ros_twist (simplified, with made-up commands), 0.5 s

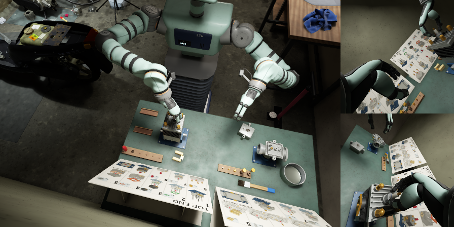R 567 10 220, 1 -1 -100, 64 77 0, 16, tips 13 25 104, 20 55 105, 5 54 105. L 508 259 242, 41 -13 -90, -86 26 -43, 37, tips 12 -14 105, 17 -64 105, 4 -64 106. Base. Camera 933 93 969, -45 -12 -89, -24 97 -1

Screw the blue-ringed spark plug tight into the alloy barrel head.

right_twist: {linear: {x: 0.003, y: 0.000, z: 0.000}, angular: {x: 0.01, y: 0.00, z: 1.40}}
right_gripper: {position: 0.003}
right_thumb: {thumb_x: 0.000, thumb_y: 0.011, thumb_z: 0.001}
right_index: {index_x: 0.000, index_y: -0.018, index_z: 0.001}
right_middle: {middle_x: 0.000, middle_y: -0.016, middle_z: 0.001}
left_twist: {linear: {x: 0.001, y: 0.001, z: 0.000}, angular: {x: 0.00, y: 0.00, z: 0.00}}
left_gripper: {position: 0.037}
left_thumb: {thumb_x: 0.000, thumb_y: 0.000, thumb_z: 0.000}
left_index: {index_x: 0.000, index_y: 0.000, index_z: 0.000}
left_middle: {middle_x: 0.000, middle_y: 0.000, middle_z: 0.000}
cmd_vel: {linear: {x: 0.000, y: 0.000}, angular: {z: 0.000}}
